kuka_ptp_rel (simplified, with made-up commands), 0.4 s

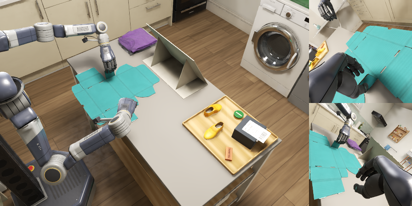R joints 80 42 -58 91 91 -79 -59, 478 -302 172, 27 32 -91, 58 70 42, 15, tips 15 32 125, 21 62 126, 4 62 126, -12 62 122, -28 64 109. L joints 12 73 -78 21 113 -87 -105, 594 104 74, -2 -6 -100, 32 95 -7, 26, tips 15 -26 124, 21 -67 125, 4 -67 125, -12 -68 121, -28 -69 109. Torso joints 601. Base. Camera 142 -994 1111, 38 53 -76, 81 -59 0

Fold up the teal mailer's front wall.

R: PTP_REL {A1 -4.39, A2 -3.02, A3 -0.81, A4 -2.29, A5 1.67, A6 0.93, A7 -4.29}
R: GRIP(14.8)
L: PTP_REL {A1 9.56, A2 0.77, A3 -3.36, A4 16.87, A5 2.31, A6 5.25, A7 12.13}
L: GRIP(26.3)
